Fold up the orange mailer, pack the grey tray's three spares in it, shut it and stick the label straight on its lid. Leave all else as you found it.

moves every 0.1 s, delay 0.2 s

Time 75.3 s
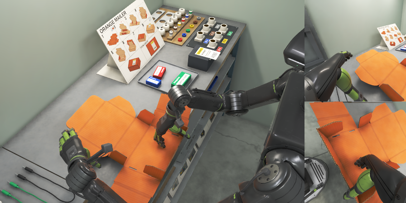C542 R522736452543590501410543499093t516486622i520593627m504596625r488594622l473595607e585714481 L443709418513580559569536437096t515529614i521377613m504377615r488379613l472385595e512703335

L500502501499492483500t500503498i500499500m500500501r499501501
L500502501499493483500t500500501i500499500m500501500r499502502l500501501
L500502500499493483500t500494503i500503501m500503501r500502501
L500502499499492483500t500498502i500505504m500504503r500503502l500502502
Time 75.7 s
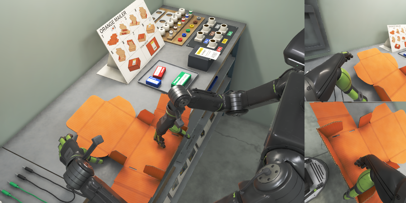C542 R522736452543590501410543499093t516486622i520593627m504596625r488594622l473595607e585714481 L443710418528574561584513447096t515526615i521380615m504380617r487381614l472385594e510701337

L500502500499492484500t500497502i500501501m500499500r500502501
L500503500499492484500t500494502i500503501m500501500r500502501l500502501
L500503500499492483500t500499500i500502501m500502502l500501501
L500503500499493483500t500499501i500501501m500500501r500502501l500501501
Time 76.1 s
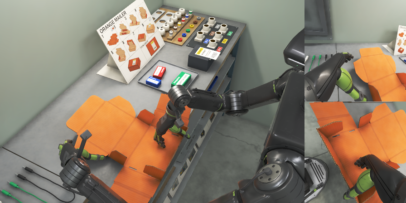C542 R522736452543590501410543499093t516486622i520593627m504596625r488594622l473595607e585714481 L444711418537567564589493456096t515522618i521383618m504382618r487384616l472387596e509700338

L500503500499493483500t500495502i500504502m500501501
L500503500499492484500t500500501i500503502m500504502r500502501l500502502
L500504500499492484500t500499500i500501500m500502501r500501501
L500507499498493484500t500505498i500498500l500502501
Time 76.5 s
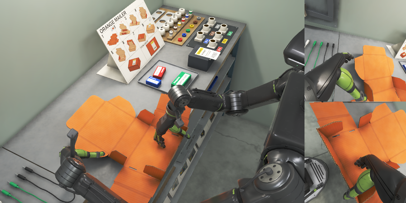C542 R522736452543590501410543499093t516486622i520593627m504596625r488594622l473595607e585714481 L444712417546557568589469466096t515517620i521387619m504383619r487386617l472388597e508698340

L498511499499494486500t500498501i500499500r500501501
L495515500499494488500t501500500i500499500m500500501
L491525500499496492500t500496502i500502501m500501501
L486537500500498496500t501500500
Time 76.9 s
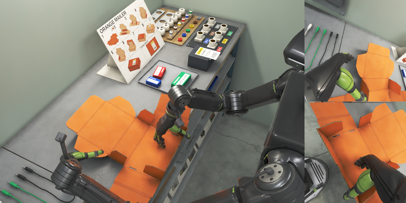C542 R522736452543590501410543499093t516486622i520593627m504596625r488594622l473595607e585714481 L443716417550547573583449476096t515519619i521386620m504385620r488387618l472391598e507697342

L488531500t500498501i500502501m500501500
L495513501t500501500m500502501
hold
hold
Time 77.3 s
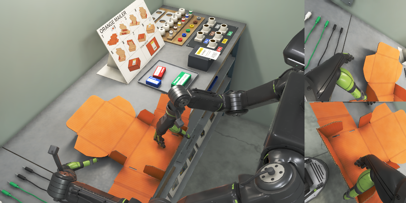C542 R522736452543590501410543499093t516486622i520593627m504596625r488594622l473595607e585714481 L438729417551544574580444478096t515517620i521388620m504386621r488387618l472390598e505695349

L508499515499499499500
L517498529
L525496533503501504500e511518499
L529494526507502509500
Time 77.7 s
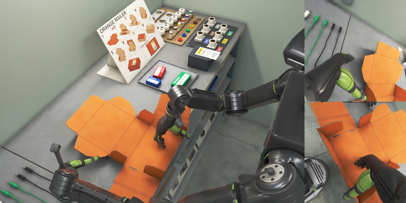C542 R522736452543590501410543499093t516486622i520593627m504596625r488594622l473595607e585714481 L441728421551544574580443479096t515518620i521388621m504388622r488387618l472390598e506695349

L533493510511502511500
L536492497514502511500
L538493491515501509500
L540494493514500505500
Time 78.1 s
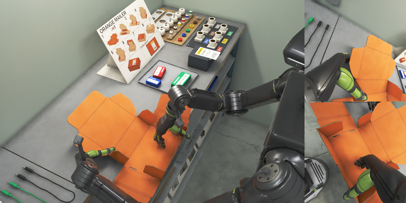C542 R522736452543590501410543499093t516486622i520593627m504596625r488594622l473595607e585714481 L453726429547542578586457472096t515518620i521388620m504388622r488387618l472390598e513706345

L542497497513499500500i501501501
L543500500512499496500
L541504498510499499500
L536507495509499504500
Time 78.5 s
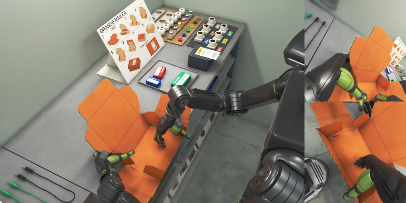C542 R522736452543590501410543499093t516486622i520593627m504596625r488594622l473595607e585714481 L470724427543528586588469466096t515518620i521387621m504388622r488387618l472390598e528719334

L530509493508500508500
L523510494507500510500
L514510496506501511500i500502501
L507509497505502510500
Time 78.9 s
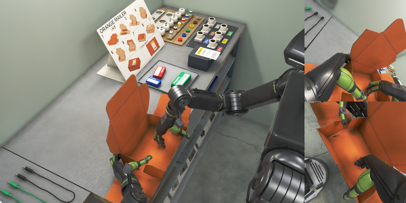C542 R522736452543590501410543499093t516486622i520593627m504596625r488594622l473595607e585714481 L485727424540520590591482463096t515518620i522387621m504388622r488387618l472390598e547727327

L503505499503502506500i499503501
L502504501501501502500t497500499
L501503501t494501499i499504501
Lt493502499
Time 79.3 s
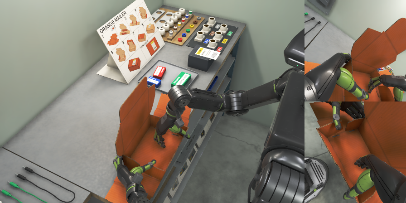C542 R522736452543590501410543499093t516486622i520593627m504596625r488594622l473595607e585714481 L486729423539519590592493461096t520517621i521387621m504388622r488387618l472390598e551728327

Lt491502498
Lt490502498
Lt490502498
L503505500t489503498
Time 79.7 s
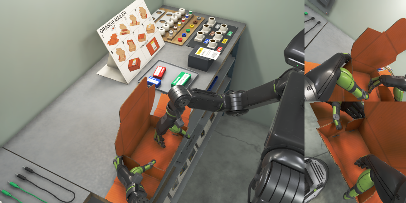C542 R522736452543590501410543499093t516486622i520593627m504596625r488594622l473595607e585714481 L486729423539519590592493461096t520517620i521389621m504388622r488387618l472390598e551728327

L505507499t494500499i500501500m500501500r500506503l500505504
L505511499t495496501i500502501m500502501
L504513500t495496501
Lt492496501i500504501r500502501
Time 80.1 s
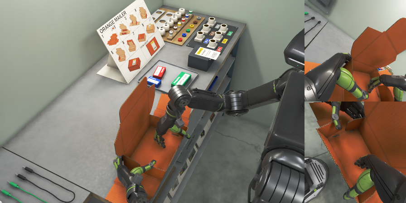C542 R522736452543590501410543499093t516486622i520593627m504596625r488594622l473595607e585714481 L487730423539519590592492461096t521516620i521389621m504388622r488389620l472392600e551728327

Lt490500500i499503501m500501500
Lm500501500
L504508501t489505499i499501501
Lt489506498
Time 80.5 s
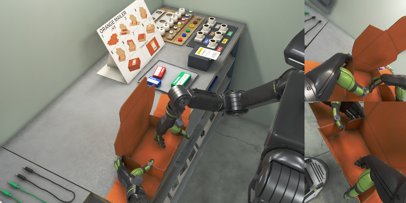C542 R522736452543590501410543498091t516488623i520592627m504596625r488594622l473595607e585714481 L487731423539519590592492462096t527509622i521389621m504390623r488390620l472395602e552728327

Lt488507498i500501500
hold
L504507501t488507498i500501500m500499500
hold
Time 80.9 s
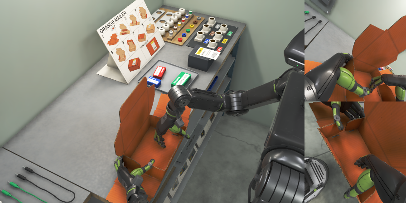C542 R522736452543590501410543498091t516488623i520592627m504596625r488594622l473595607e585714481 L486731423539519590592492462096t528511622i521389621m504390623r488390620l472395602e552728327

L504508501t488505498
L504509501m500501500
Lt487504499
L504508501t486503499i499502501
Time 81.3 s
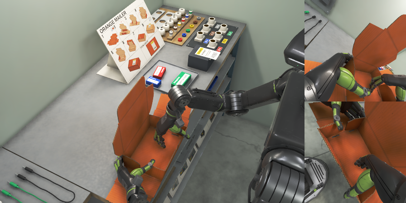C542 R522736452543590501410543498091t516488623i520592627m504596625r488594622l473595607e585714481 L486732423539519590592492462096t529512621i522388620m504389623r488390620l472395602e552728328

L504509501t486502500i499503502r499502501
hold
L505508501t486504499i500503501
Rt499504501m500505500r500507500l500505498 L505508501t485506498i500502501r500503501
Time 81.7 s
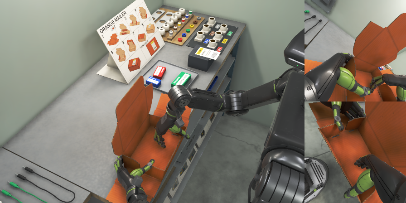C542 R522736452543590501410543498090t516489623i520592627m504595625r488594622l473595607e585714481 L486732423539519590592492462096t530510622i521387621m504389623r488390621l472395602e552728328

L505509501t485507498
Ri501504499m500501500r500495500l500496502 Lt485504499i499503501
Ri500509499m500505500r500501500l499502499 Lt486500500i499506502m500501500r500502501
Ri500504499m500501501r500492500l500495502 L505508501
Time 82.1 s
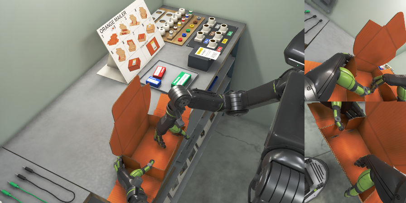C542 R522736452543590501410543498086t515492624i520591627m504595625r488600622l473598606e585714481 L486733423539519590592492462096t530511622i522386620m504390623r488392621l472395602e552729328

Ri500512498m500507500r500506500l500506497 L504507501t487500500i500505502m500502501r500501500l500501501
Ri500514497m500508500 L504508502t487501500i500505502
R504509501i500516497m500510500 L505508502t487500500i500506502m500502501
Ri500518496m499511500r500502499l499504498 L505508502t487499501i500507503m500502501r500501500
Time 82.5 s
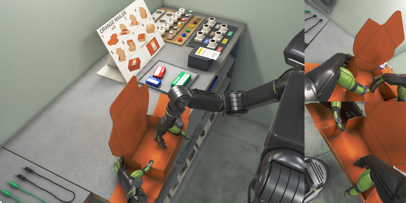C542 R522736451543590501410543498085t515493624i521590627m504594625r488599622l473596606e585714481 L486734423539519590592492462096t529506623i521389621m504391623r488394622l472396603e552729328

R503510502i500519495m499511500 Lt487498501i500507503m500502501
Ri500520494m499511499 Lm500502501
Ri501522494m499512500 Lt487498501i500507503m500502501r500501500l500501501
Ri501521494m500512500 L503508503t486495502i500512504m500508501l500505503
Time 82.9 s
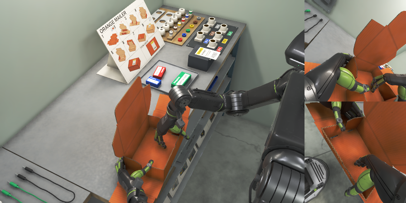C542 R522736451543590501410543498087t515493624i521592627m504596625r488601621l473598606e585714481 L487734422539519590592492462096t530504624i521392622m504393624r488395622l472397603e552729328

R501510502i501520493m500512499 L503509503t486496502i500511504l500507504
R501510501i500519493m500512499 L503509503t486500501i499508502m500505500
R501510501i500517493 L503510503t486503500i499504501m500502500
Ri500515493 Lt486504500
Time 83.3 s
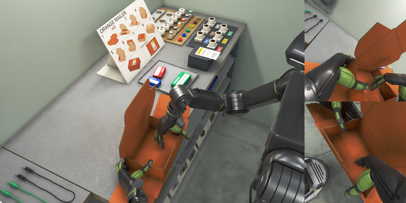C542 R522736452542591501409542498094t515493624i521604625m504600625r488601621l473598606e585714481 L487734422539519590592493462086t529500626i521398625m504400625r488396622l473402606e553729328

Ri500511495 L504510503t490504500i500501501m500501500r500499500l499500500
Ri500507496 Lt490507499i500499500m500497500r500498499l499497499
R502509501i500503498 L505509503t490510498i500496499m500494500r500497499l500497498
Ri500499500 Lt489511497i499497499m500493499r500497499l498493496
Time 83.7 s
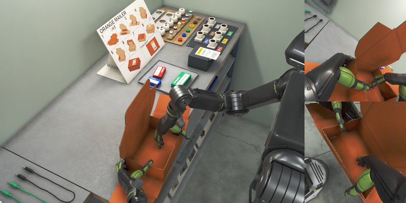C542 R522735452542591501409542498096t515493624i521612622m504600625r488601621l473598605e585714481 L487735422539519590592493462091t531504625i522395625m504399625r488395622l474402606e553729328

Ri500496501 Lt486512497l498492496
Ri500494502 Lt484513496l497492496
Ri499492502m499510499 Lt481514495r500499500l497494496
Ri499491503 Lt479514494l497496497
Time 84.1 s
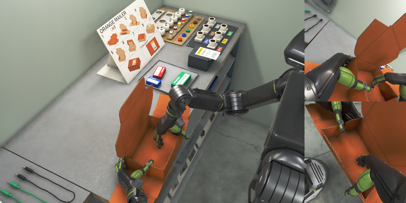C542 R522736452542591501409542498096t515493624i522610621m504600625r488601621l473599605e585714481 L486735423539519590592493462096t532507624i521390623m504392624r488392621l474396602e553729328

Ri499490503 Lt477512494l497496497
Ri499489504m499511499 Lt475511494i500503500
R505510502i500490503 Lt474508494i500504500l497496497
Ri500491503 L505509500t473508494i501504501l497496497
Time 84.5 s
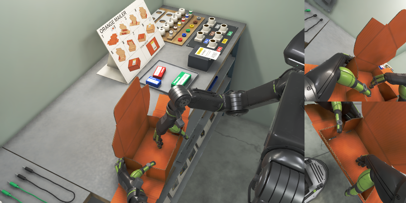C542 R521736451542591501409542498094t515493624i521604624m504600625r488601621l472599605e585714481 L487734423539519590592492462096t528515622i520391623m504392624r488391621l472394601e553729328

Lt473506494
Ri500494502 Lt475502495l498496497
L505509501t477500495
Lt478500496
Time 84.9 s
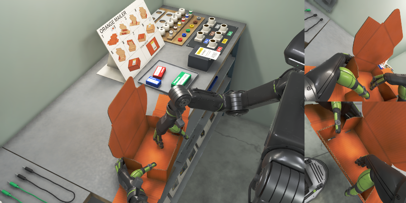C542 R521736452542591501409542498091t515493624i521599626m505600625r488601621l472599605e585714481 L487734423539519590592491462096t522517621i521392623m504392624r488391621l471393601e552729328

Ri500496501m498512500 L506509501t480501496i501502501l499496497
Lt489500499i501500500r500504501l500503502
R505510503500496495500 L506508501t493495501i500502500m500501500l501505503
R505510505500491495500i500500499 Lt494493502i500503501
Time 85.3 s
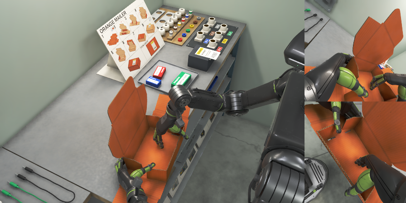C542 R521736452542591501409542498091t515493624i521598626m504600625r488601621l472599605e585714481 L487734423539519590592490462096t520513622i521392623m504392624r488391621l471392600e552728328

R505510506500488495500i500504498 Lt492496501i500503501
R505510507500488496500m498513499 L504507502t491497501i500503501m500501500r500501500
R505510506500492496500i500504499 Lt489500500
Ri500502500 L503508502t488498501i500506503m500505501r500506500l499502501
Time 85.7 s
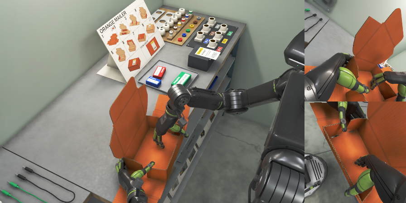C542 R522736453541591508411542484091t515492624i521598625m504600625r488601621l472599605e585712483 L487735422540519590592492461096t528507624i521392622m504393624r488395622l473399604e553729328

R504510503500499495500t499501500 Lt487499501m500504501
Rm498512500 Lt486500501i500505503
L504509503t486501500
Rt499501501 Lt487501500
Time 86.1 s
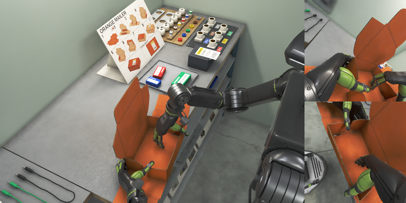C542 R522736454542590509412543481092t516493624i521600625m504601625r488601621l472599605e585712483 L487735422539519590592492461096t529507625i522394624m504397625r488401622l473402606e553729328

Lt486501499i499501500
Rt499502501 L500500502500500500500t488502499m500499500
Ri501501500 L501496502498499498500t487504499m500498500r500498500l499498499
Rt499504501 L505492503497497496500t492505499i500499500r500496500l499496498
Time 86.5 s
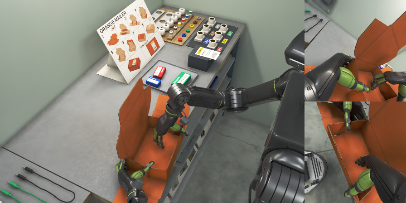C542 R522735454541590509412543481094t515491624i521600625m504601625r488601621l472599605e585712483 L487734422539519590592492462093t527505625i521396625m504397625r488401622l473403606e552729328

Rt499506501 L506486503497496494500t492512496i501496498m500491497r500487497l500491495
Ri500502500m498512500 L503481502497495493500t496508497m500498500r500494500l499494497
Rt498506501 L503484501498496496500t497509496i501490495m500493497r500491496l499490493
L505492500499498500500i501489494
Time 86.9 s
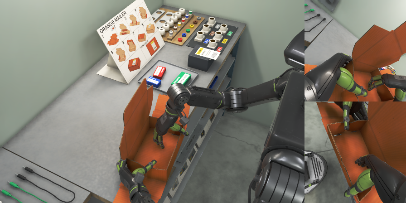C542 R522735454542590509412543481093t516492624i521600626m504601625r488601621l472599605e585712483 L488730423536520591593484467096t517514622i520395624m504392624r488393620l473397603e552728325

Ri500502499 L506497499501500503500i502488493
L507500498502500505500t500500499i502490493r500498499
L506501499501500504500t500501499i502492493r500499500l500498498
Lt500500499i502494494
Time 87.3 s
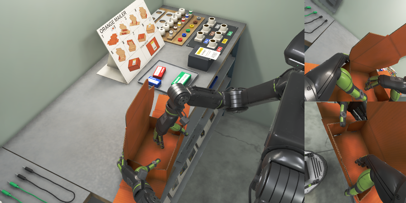C542 R522735454541591509411542481092t516494624i521601626m504601625r488601621l472599605e585712483 L490727422534520592594484469096t515520620i521385620m504387622r488387617l473393600e554728324

R503510503i500500499 Li501500498
hold
Rt498503501 Lr500502501l499498498
Ri500499501 L500500501i500502502
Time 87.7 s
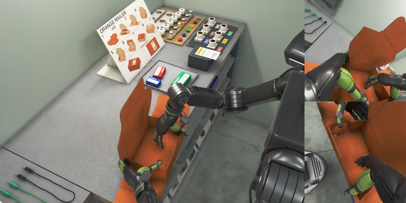C542 R522735454541591509412543481092t515494624i521601625m504601625r488601621l472599605e585712483 L491728422533521592594487469096t515519619i522380614m504386621r487385617l473394601e555728323

Rm498511500 Li499503503
Rt498505501 Li499505504r500503501
Li499509505m500502500
Rt498506501 Li500509505
Li500507504m500501500
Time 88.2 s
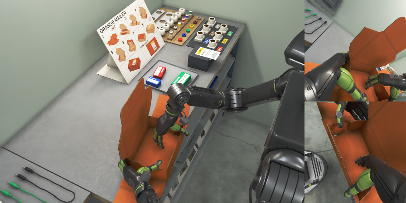C542 R522735454542590510412543481094t515491624i521600625m504601625r488601621l472599605e585712483 L491728421533521592594487469096t515519619i521382616m504386621r487386617l473394601e555728323

L501501502i500505503m500499500
L501503501501500501500
L501505500502500503500r501500500
L501507499502500504500i500502501
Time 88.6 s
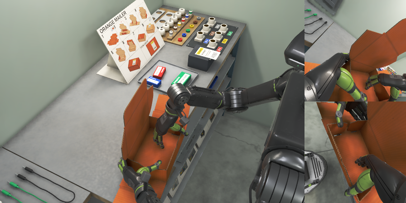C542 R522735454542590510412543481092t515493624i521600626m504601625r488601621l472599605e585712483 L491728421533520592594487469096t515519619i521389621m504387621r487387618l473394601e556728323

Rt497505501 L500507499502499503500r500499500
L500505500501499502500i499501500
hold
hold
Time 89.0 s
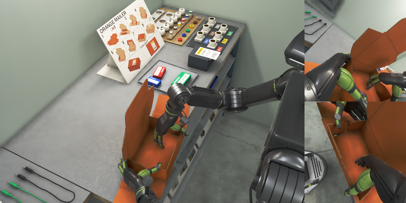C542 R522735454541591509411543481092t515493624i521600626m504601625r488601621l472599605e585712483 L491730420531519593595493469096t515519619i522389621m504387621r488387618l473394601e558729323

Lt499500501
L500502502i499501501
L500507502
L499511502t498499500i498502501
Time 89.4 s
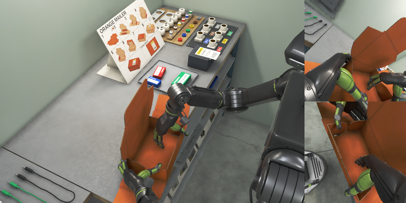C542 R522735454541591510411543481092t515493624i521600626m504601625r488601621l472599605e585712483 L491730420531519593595493469096t516520619i522388620m504387621r488386618l473394601e558729323

L500510502
Lt491497500
Rt498504501 L501506502
Rm498510500 L500507502500501501500t487498500
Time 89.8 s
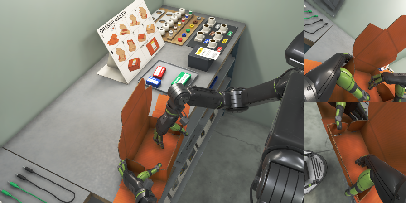C542 R522735454541591510411543481092t515494625i521600626m504601625r488601621l472599605e585712483 L490732420531519593595493470096t523520619i521387620m504387621r488386618l473394601e558729323

Lt486498500
L501506502t484498500
Rt498505501m499509500 Lt482498500i500504501
Rt498505500 Lt481497500
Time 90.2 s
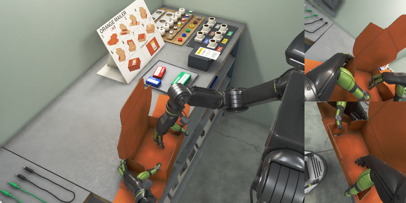C542 R522735454541590510411543481093t515493624i521600626m504601625r488601621l472599605e585712483 L490732420532518593595492469096t524520619i521386620m504387621r488386618l473394601e558729323

L500506502t479497500
R503510502500501496500 L498506504t478496499
R503510502e501498504 L495506505500501502500t476496499
R502510502500502495500m499509500e500496506 L492506507500503502500t475494499
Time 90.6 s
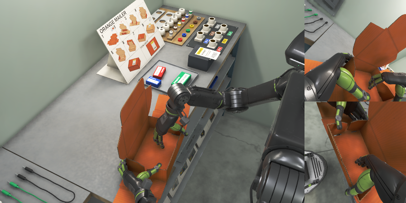C542 R522735454541591509411542481090t515495624i521600626m504601625r488601621l472599605e585712483 L490732420532518593595491469096t523521619i521388620m504387621r488386618l473394601e558729323

R501510502500504495500t499501501e499496504 L490507508500504503500t474494499
R500510502500505495500t500500501m499508500 L490507508500505503500t475493498
R500510502500505496500 L490507508500506503500t474493498
R500510502500506496500 L492507507501506503500i501502501
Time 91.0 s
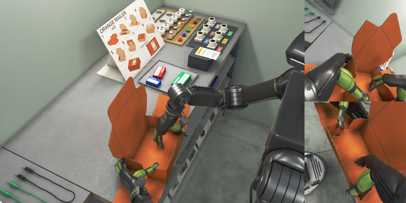C542 R522735453542591508411543485091t513494624i521600626m504601625r488601621l472599605e585710485 L487732422536519592593490466096t520521619i520388620m504387621r488386618l473394601e553728325

R500510501500506496500t502505501 L494506505501505503500
R501510502500505496500i499502499m497511499 L496506505501505503500i501500500
R501510502500504496500t502506501 L496499505502503502500t509504501
Rt501505501i499505499m497512499 L500498502t518505502i501500500
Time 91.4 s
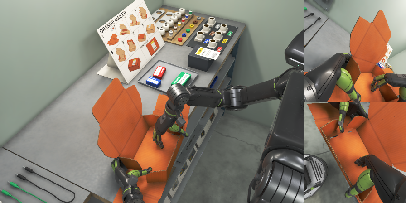C542 R521736453542590504410543491091t514492624i521597626m505598625r488601621l472599605e584710485 L484734424543519588590491458096t495514617i521389621m504387621r488386618l473393601e547727329

Rt501505501m497513499 L504499499t517504502
R503509503i499507498m496514499 L506499498t509502500
L506500498t504501500l499497498
Rt501504501i499507497m497513499 Li500501501
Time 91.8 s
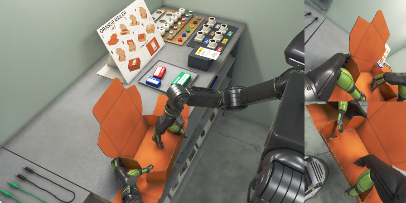C542 R521736453543590503410543492090t515494624i521597626m504599625r488601621l472599605e584711484 L485734424544519588590493457096t513519619i522387620m504387621r488386618l473393601e548727329

Ri500506498 Ll499497498
Ll499497498
Rm499512500
Ri500503500m499512500 Ll500499499
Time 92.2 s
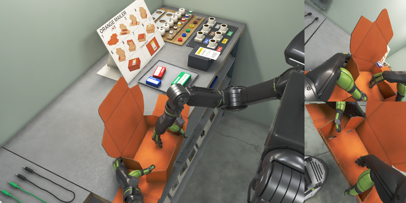C542 R521736453542591503410542492092t516494624i521601624m503601625r488601621l472599605e584710484 L485734424544519588590493457096t515519619i522386620m504387621r488386618l472390598e548727328

Rt500503501 L500499501499500499500i499503501
Rm499512500 L499494500497500492500
L497488500495500486500i499503501
L494486498494500483500
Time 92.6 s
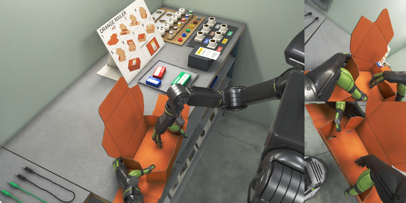C542 R521735453542591503410542492093t516493624i521601625m503601625r488601621l472599605e584710484 L485734424544519588590491457096t515519619i521387620m504387621r488386618l472389598e548727328

Ri500502500m499512500 L492486493494500485500
Rm500512500 L488489478496500491500
Rt499504502 L485492464498499498500
Ri500501499 L495496464500494504500i501501501
